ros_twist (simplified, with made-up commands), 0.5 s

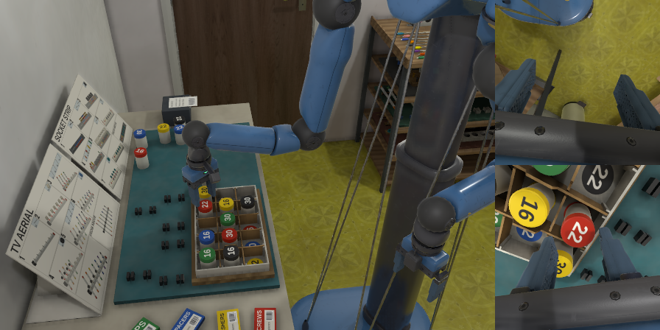R 417 -358 115, 0 0 -100, 99 14 0, 51. L 170 213 116, 0 0 -100, 5 100 0, 94. Base. Camera 886 569 1042, -44 -65 -62, -81 58 -3

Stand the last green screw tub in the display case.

right_twist: {linear: {x: 0.000, y: 0.000, z: 0.001}, angular: {x: 0.00, y: 0.00, z: 0.00}}
right_gripper: {position: 0.051}
left_twist: {linear: {x: 0.000, y: 0.000, z: 0.000}, angular: {x: 0.00, y: 0.00, z: 0.00}}
left_gripper: {position: 0.094}
cmd_vel: {linear: {x: -0.030, y: -0.155}, angular: {z: 0.003}}
